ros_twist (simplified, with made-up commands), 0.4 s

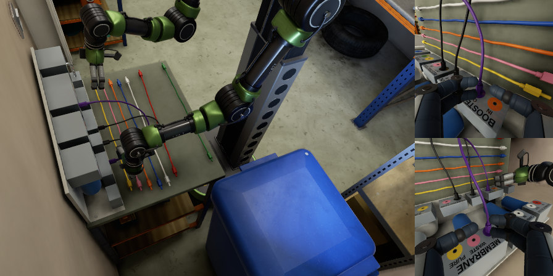R 594 -52 276, 24 51 -83, -1 85 52, 16, tips 0 -17 130, 12 16 131, -12 16 131. L 579 144 73, 15 -57 -81, -2 81 -58, 17, tips 0 17 130, 12 -17 130, -12 -17 130. Base. Camera 640 678 1084, -33 -42 -84, -89 43 14

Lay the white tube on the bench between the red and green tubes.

right_twist: {linear: {x: -0.151, y: -0.114, z: 0.041}, angular: {x: 0.11, y: -0.33, z: -0.63}}
right_gripper: {position: 0.017}
right_thumb: {thumb_x: 0.000, thumb_y: 0.000, thumb_z: 0.000}
right_index: {index_x: 0.000, index_y: 0.000, index_z: 0.000}
right_middle: {middle_x: 0.000, middle_y: 0.000, middle_z: 0.000}
left_twist: {linear: {x: -0.062, y: 0.054, z: 0.029}, angular: {x: 0.10, y: 0.07, z: 0.65}}
left_gripper: {position: 0.017}
left_thumb: {thumb_x: 0.000, thumb_y: 0.000, thumb_z: 0.000}
left_index: {index_x: 0.000, index_y: 0.000, index_z: 0.000}
left_middle: {middle_x: 0.000, middle_y: 0.000, middle_z: 0.000}
cmd_vel: {linear: {x: 0.000, y: 0.000}, angular: {z: 0.000}}
